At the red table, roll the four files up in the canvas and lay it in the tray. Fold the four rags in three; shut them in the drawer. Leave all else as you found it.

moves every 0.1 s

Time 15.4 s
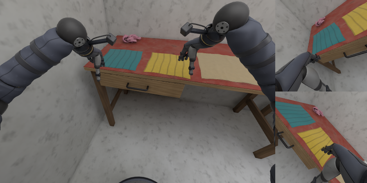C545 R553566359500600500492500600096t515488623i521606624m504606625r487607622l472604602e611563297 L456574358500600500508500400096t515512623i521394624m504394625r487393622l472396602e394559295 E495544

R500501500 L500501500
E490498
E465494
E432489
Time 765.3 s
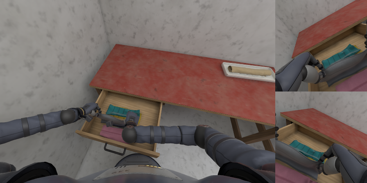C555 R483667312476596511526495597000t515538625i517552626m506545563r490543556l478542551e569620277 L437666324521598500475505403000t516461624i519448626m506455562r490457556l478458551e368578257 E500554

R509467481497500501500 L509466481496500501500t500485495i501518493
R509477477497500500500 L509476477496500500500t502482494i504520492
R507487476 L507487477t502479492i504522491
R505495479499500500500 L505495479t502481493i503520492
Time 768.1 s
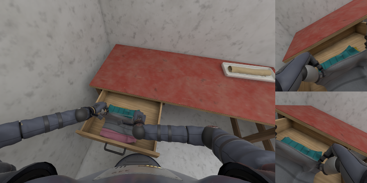C555 R493681320477596514525492596000t515538625i517552626m506545563r490543556l478542551e576620276 L447679332522598502475507404000t515460625i517448626m506455562r490457556l478458551e377591265 E500554

R502508507 L502509507501500500500t501487495i502515494e505506503
R501504503 Le502503501
L500501500501500500500
hold
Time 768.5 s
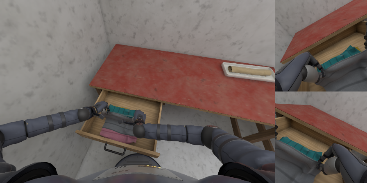C555 R494683322477596514525492596000t515538625i517552626m506545563r490543556l478542551e576620276 L447681334522597503475509404000t515461624i516447626m506455562r490457556l478458551e378593266 E500554

L500501500
hold
hold
hold
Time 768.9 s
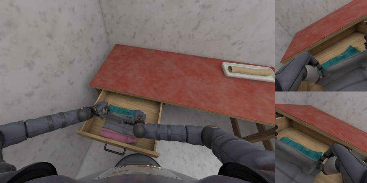C555 R494683322477596514525492596000t515538625i517552626m506545563r490543556l478542551e576620276 L447681334522597503475509404000t515461624i516447626m506455562r490457556l478458551e379593266 E500554

hold
R499502497 L499502496
R498503493 L498503492499500500500
R497504487499500500500 L497505487
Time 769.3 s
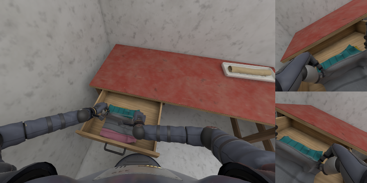C555 R493684320477596514525492596000t515538625i517552626m506545563r490543556l478542551e575620275 L447681332522597502475508404000t515461624i516447626m506455562r490457556l478458551e378593265 E500554

R495505483e497503496 L496506483498500500500
R494508478498500500500e496504494 L494508478498500500500
R493512474497500500500e495507490 L493512475498500501500
R494515474497500501500e495508488 L494516474497500501500
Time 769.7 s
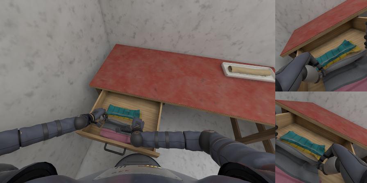C555 R490687310476597511525496597000t515538625i517552626m506545563r490543556l478542551e574622272 L444685322521598499475505403000t515461624i516447626m506455562r490457556l478458551e376593259 E500554

R494516477497500501500e495507489 L495518477496500501500
R495516482497500501500e495505491 L495518482497500501500
R497515488498500501500 L497517487498500501500
R498512492498500500500 L498513491
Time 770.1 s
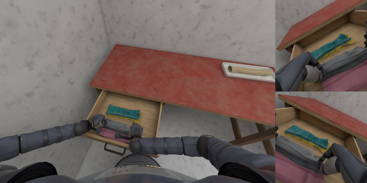C555 R488694303475597507525499597000t515538625i517552626m506545563r490543556l478542551e572625268 L442693314520598495475501403000t515461624i516447626m506455562r490457556l478458551e376595256 E500554

R499508494 L499509494499500500500
L499505497
hold
R500501500
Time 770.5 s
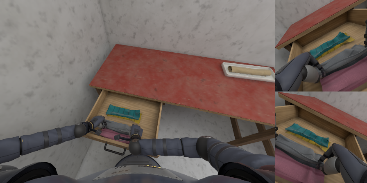C555 R488695301475597506526500597000t515538625i517552626m506545563r490543556l478542551e571625267 L442694313520598495475500403000t515461624i516447626m506455562r490457556l478458551e377596255 E500554

hold
hold
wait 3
R501499503 L501499504
R502497508501500500500 L502496508501500500500
